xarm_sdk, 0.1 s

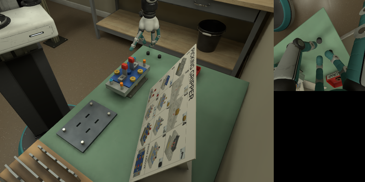R 275 624 75, 0 0 -100, 92 39 0, 29, tips 0 -22 147, 113 -37 129, 13 18 147, -13 18 146, -113 -37 129. Base. Camera 961 76 636, -56 38 -73, 58 82 -2
arm.set_servo_cartesian([275.4, 623.9, 74.8, 180.0, -0.2, 113.2])
arm.set_gripper_position(155)
arm.move_thumb(0.0, -22.5, 146.6)
arm.move_index(112.8, -36.9, 129.1)
arm.move_middle(13.3, 17.9, 146.6)
arm.move_ring(-12.7, 18.5, 146.2)
arm.move_little(-112.8, -36.8, 129.0)
base.move(0.0, 0.0, 0.0)

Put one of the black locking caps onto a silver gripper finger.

arm.set_servo_cartesian([275.1, 623.9, 52.6, 180.0, -0.2, 113.2])
arm.set_gripper_position(154)
arm.move_thumb(0.0, -22.5, 146.5)
arm.move_index(113.4, -36.9, 128.8)
arm.move_middle(13.1, 17.5, 146.7)
arm.move_ring(-12.7, 18.6, 146.2)
arm.move_little(-113.0, -36.9, 129.5)
base.move(0.1, 0.0, 0.0)
